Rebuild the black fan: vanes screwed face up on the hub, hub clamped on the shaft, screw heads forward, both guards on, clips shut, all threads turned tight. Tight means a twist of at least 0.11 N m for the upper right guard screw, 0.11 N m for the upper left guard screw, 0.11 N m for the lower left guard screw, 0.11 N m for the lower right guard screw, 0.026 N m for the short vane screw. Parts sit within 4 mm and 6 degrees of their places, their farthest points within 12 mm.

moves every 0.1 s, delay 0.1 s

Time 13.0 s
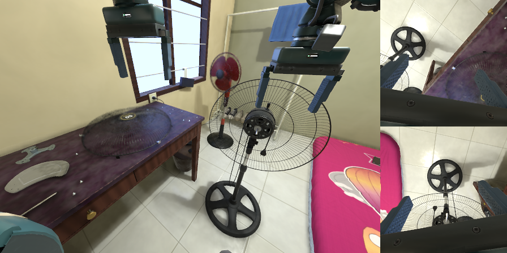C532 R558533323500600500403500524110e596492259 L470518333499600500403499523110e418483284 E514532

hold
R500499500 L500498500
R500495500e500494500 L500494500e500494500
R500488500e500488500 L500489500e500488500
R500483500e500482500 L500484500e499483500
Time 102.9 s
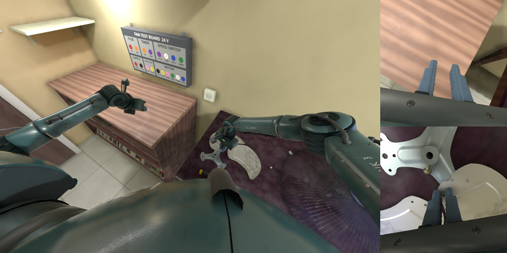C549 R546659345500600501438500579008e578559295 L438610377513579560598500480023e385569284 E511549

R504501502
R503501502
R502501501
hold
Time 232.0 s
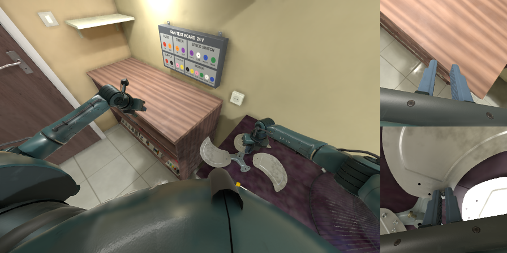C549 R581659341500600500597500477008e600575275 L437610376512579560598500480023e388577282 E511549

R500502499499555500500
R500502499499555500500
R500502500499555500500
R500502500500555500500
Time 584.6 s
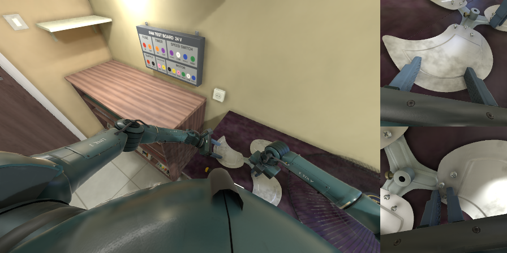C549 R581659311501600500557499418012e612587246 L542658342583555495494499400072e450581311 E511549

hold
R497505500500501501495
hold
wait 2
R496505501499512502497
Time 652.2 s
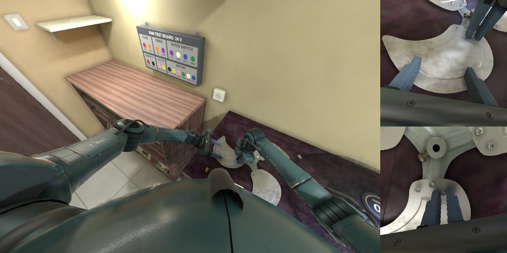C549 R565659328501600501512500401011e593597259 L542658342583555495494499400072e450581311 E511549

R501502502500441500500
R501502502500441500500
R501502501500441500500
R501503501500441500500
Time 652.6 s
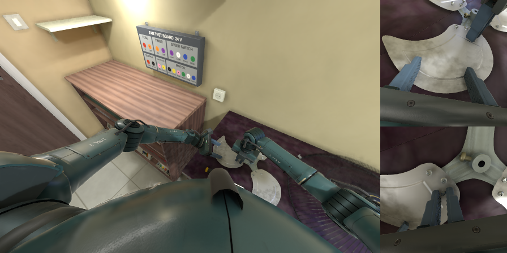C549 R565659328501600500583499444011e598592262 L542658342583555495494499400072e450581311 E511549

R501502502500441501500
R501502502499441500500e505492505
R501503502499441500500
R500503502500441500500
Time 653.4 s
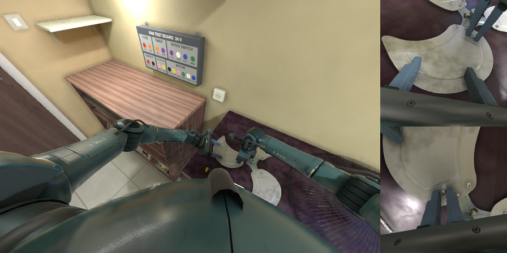C549 R566659328501600500553499585011e603583267 L542658342583555495494499400072e450581311 E511549

R499502502500440500500
R501503502500440500500
R502503502500440500500
R502503502500441500500
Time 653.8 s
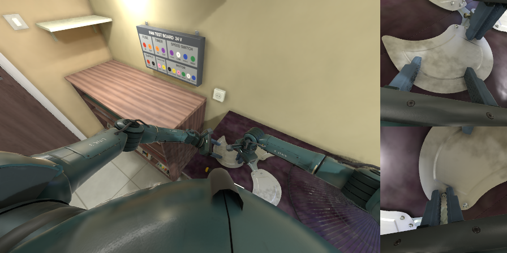C549 R565659328501600500459500591011e604579270 L542658342583555495494499400072e450581311 E511549

R502503502500441500500
R502503502500441500500
R501503503500445500500
R500503503500464500500
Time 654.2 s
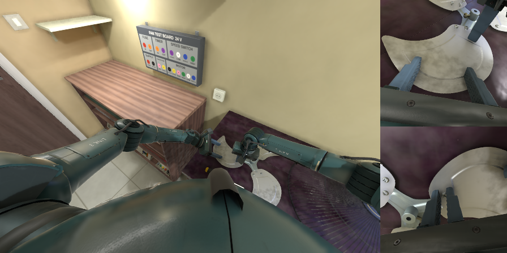C549 R566659328501600500404501529011e605575272 L542658342583555495494499400072e450581311 E511549

hold
hold
hold
R501504504
R501504505
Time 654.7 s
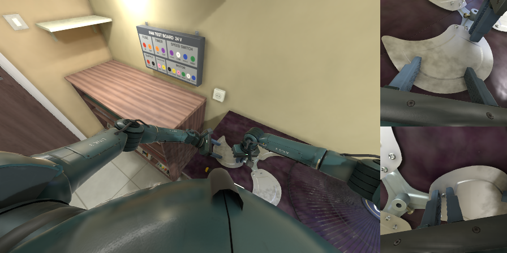C549 R565659328501600500400501498011e605574273 L542658342583555495494499400072e450581311 E511549

R501505506
R501505506500504500496
R501505505501523500500
R500505505501544500500
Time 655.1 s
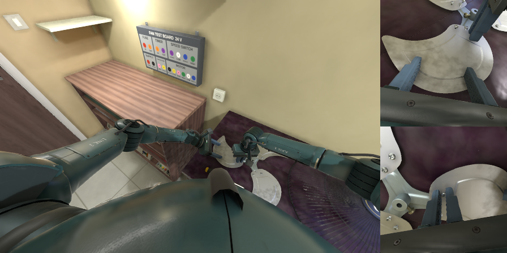C549 R566659328501600499400501503008e604574274 L542658342583555495494499400072e450581311 E511549

R501505504501555501500
R501505503501558501500
R501505502500559500497
R500505501500559500497e496513492
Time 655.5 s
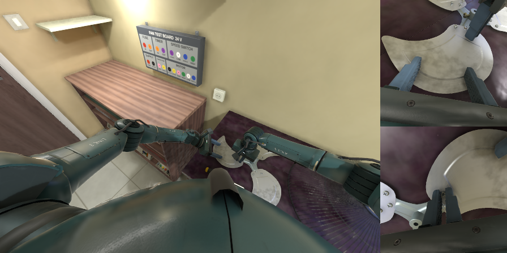C549 R566659329501600500430501571008e604576272 L542658342583555495494499400072e450581311 E511549

R500505501500559501500
R499505502500559501500
R499505502500559501500
R499505502501559501500
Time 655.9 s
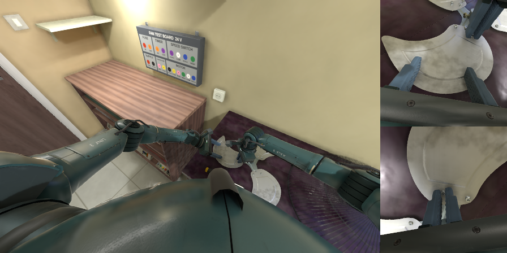C549 R566660329502600499505501600008e603581270 L542658342583555495494499400072e450581311 E511549

R499505502501559501500
R499505503500560501500
R499505503500560501500
R500505503500560501500
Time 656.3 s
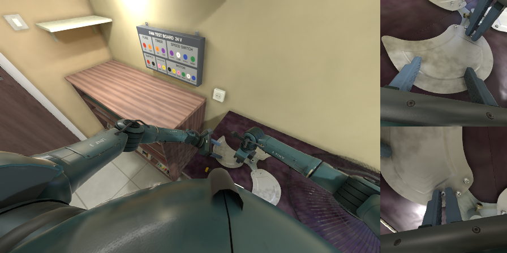C549 R566660328501600500577499563008e602584267 L542658342583555495494499400072e451581311 E511549

R500505503500559501500
R501505502500559500500
R501505502500560500500
R500505501500559501500
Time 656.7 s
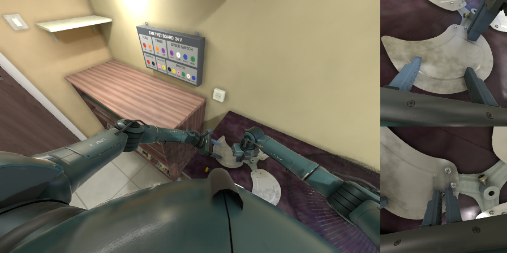C549 R566659329501600500600499496008e599588265 L542658342583555495494499400072e450581311 E511549

R500505501500559501500e490515490
R500505501500555501503
R500505501500537501500
R500505500499516500500
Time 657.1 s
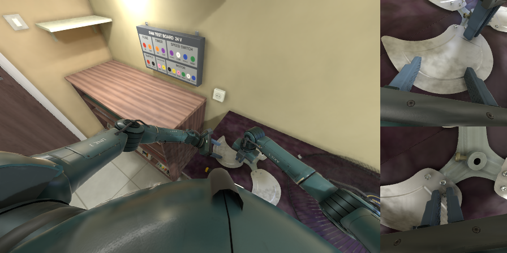C549 R566659329501600501561500421011e596593262 L542658342583555495494499400072e450581311 E511549

hold
hold
R499505499500501501495
hold
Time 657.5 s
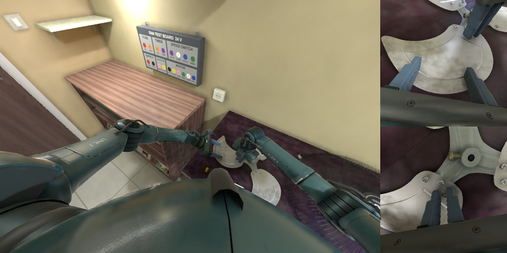C549 R566659329502600500556499417011e595594262 L542658342583555495494499400072e450581311 E511549

hold
hold
R498505501499504501497
R498505501499522501500
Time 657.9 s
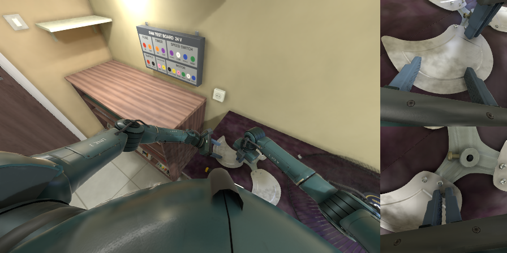C549 R566659329501600501555500417007e596594261 L542658342583555495494499400072e450581311 E511549

R498505501499541501500
R498505501500552501500
R498505502500554501500
R498505502500555501500
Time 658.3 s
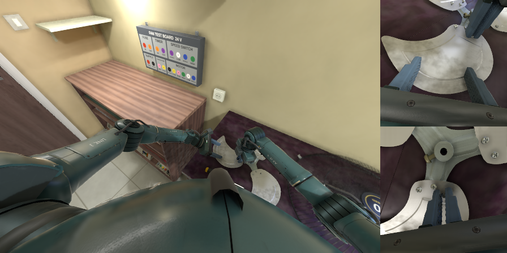C549 R566659329501600500502500400008e593596260 L542658342583555495494499400072e450581311 E511549

R498505503500552501500
R498505503501533501500
R498505504501514501504
hold
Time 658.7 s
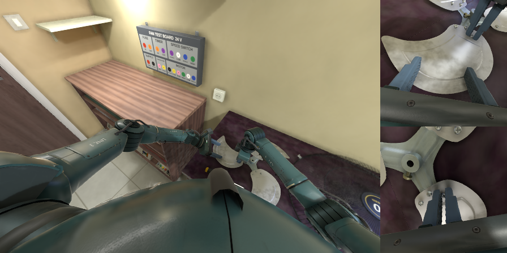C549 R566659328501600499449500414007e589600258 L542658342583555495494499400072e450581311 E511549

hold
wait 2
R501502502500500500500
hold
hold
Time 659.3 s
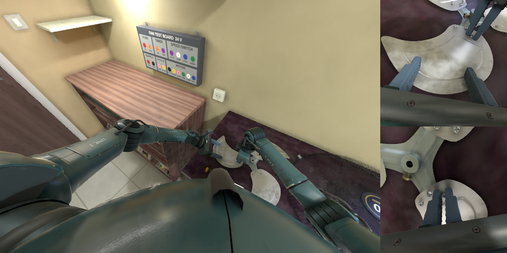C549 R566659328501600499448500415007e588600258 L542658342583555495494499400072e450581311 E511549

hold
R501502501500500500500
hold
hold
hold
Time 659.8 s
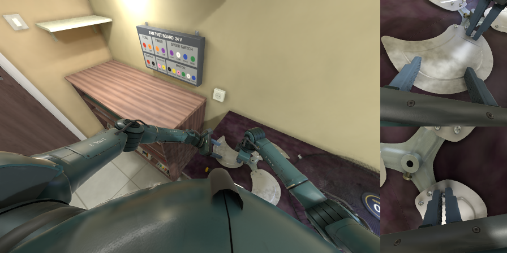C549 R566659328501600500448500414007e589600257 L542658342583555495494499400072e450581311 E511549

R501502501499501500510
R501502501499501500504
hold
hold
R500501502
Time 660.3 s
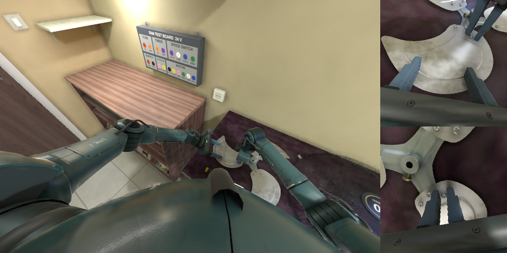C549 R566659328501600499447500415011e589600258 L542658342583555495494499400072e450581311 E511549

hold
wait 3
R499503503
R499504504501497501500
R499503503501477501500
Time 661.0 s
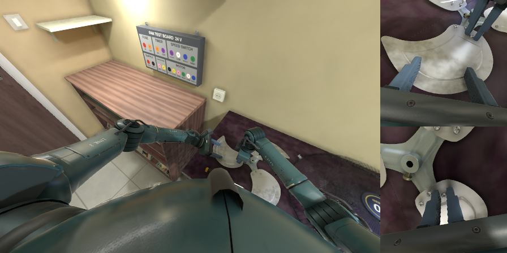C549 R566659328501600499447500415011e588600258 L542658342583555495494499400072e450581311 E511549

R500503502500455500500
R499503503500443500500
R499503502500444500500
R501503501500464500500
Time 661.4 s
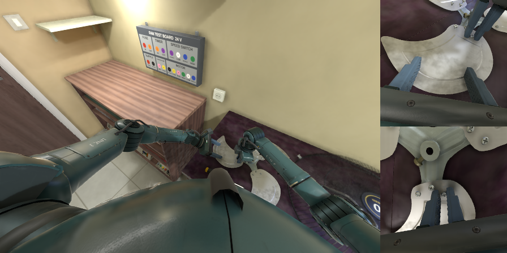C549 R566660329501600500487500401012e592597260 L542658342583555495494499400072e450581311 E511549

R503503501500486500500
hold
hold
R503504501
